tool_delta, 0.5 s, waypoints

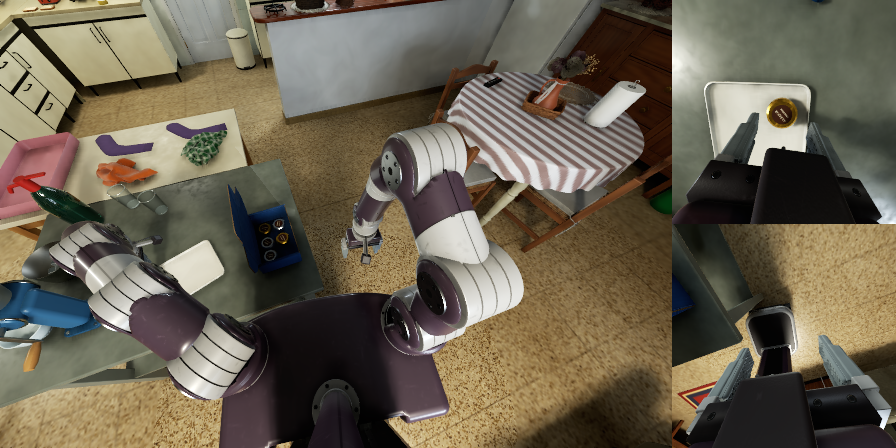R 82 690 326, 0 100 0, 99 0 17, 94. L -685 779 287, -16 98 -8, -49 0 87, 69. Base. Camera 859, 0 85 53, 100 0 0

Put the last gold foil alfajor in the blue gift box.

R500500500500500500500 L491500551498500508492 B500500500
